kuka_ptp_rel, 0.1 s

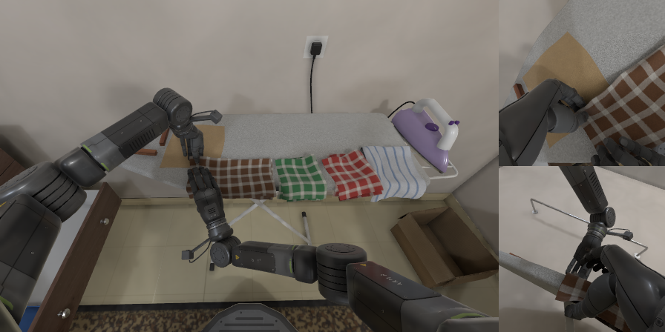R joints 36 -3 -92 56 -94 -68 135, 481 168 880, 88 42 -21, 19 9 98, 81, tips 14 -1 124, 21 95 125, 4 95 125, -13 95 122, -27 93 108. L joints 65 28 -65 73 56 -82 36, 558 171 905, -37 2 -93, -93 5 37, 0, tips 16 -49 122, 21 -63 125, 4 -64 124, -12 -60 122, -27 -63 109. Torso joints 346. Base. Head 0 49. Camera 76 2 1439, 65 0 -76, 0 -100 0

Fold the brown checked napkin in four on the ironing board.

R: PTP_REL {A1 -0.22, A2 0.61, A3 0.13, A4 1.79, A5 0.20, A6 0.07, A7 -1.28}
R: GRIP(80.2)
L: GRIP(0.3)
